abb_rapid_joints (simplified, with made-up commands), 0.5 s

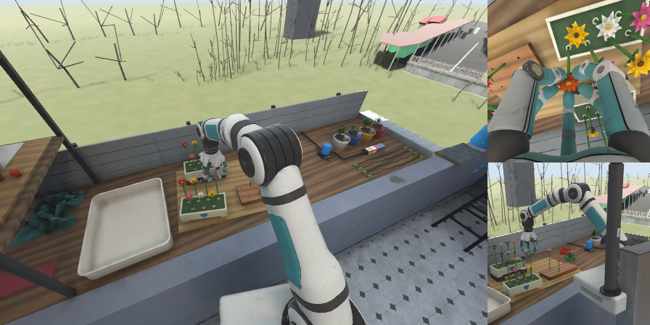R joints -19 36 81 0 63 -2, 646 205 239, 0 0 -100, 93 37 0, 26, tips 0 -20 145, 21 -8 146, 13 17 146, -13 18 145, -23 -7 145. Torso joints 831. Base. Camera 24 174 865, 73 -12 -67, -16 -99 0
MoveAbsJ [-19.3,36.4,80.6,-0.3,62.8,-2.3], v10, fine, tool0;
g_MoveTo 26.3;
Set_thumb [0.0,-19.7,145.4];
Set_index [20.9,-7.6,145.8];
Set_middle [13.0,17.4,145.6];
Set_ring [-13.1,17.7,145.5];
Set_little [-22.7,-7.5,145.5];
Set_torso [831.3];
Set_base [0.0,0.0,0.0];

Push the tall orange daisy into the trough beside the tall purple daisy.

MoveAbsJ [-19.4,37.0,81.3,-0.3,61.7,-2.1], v30, fine, tool0;
g_MoveTo 27.9;
Set_thumb [0.0,-20.7,145.4];
Set_index [21.9,-7.6,145.8];
Set_middle [13.9,17.5,145.6];
Set_ring [-13.1,18.7,145.5];
Set_little [-23.9,-7.5,145.5];
